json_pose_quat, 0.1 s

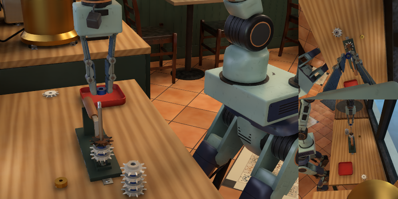R 526 59 236, 1 0 -100, 98 -22 1, 23. Base. Camera 861 851 592, -46 -78 -42, -86 51 0
{"arm": {"position": [0.526, 0.059, 0.236], "rotation": [0.002, 0.781, 0.624, 0.002], "gripper": 0.023}, "base": [0.000, 0.000, 0.000]}

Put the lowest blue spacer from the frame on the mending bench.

{"arm": {"position": [0.495, 0.072, 0.226], "rotation": [0.001, 0.781, 0.625, 0.000], "gripper": 0.012}}
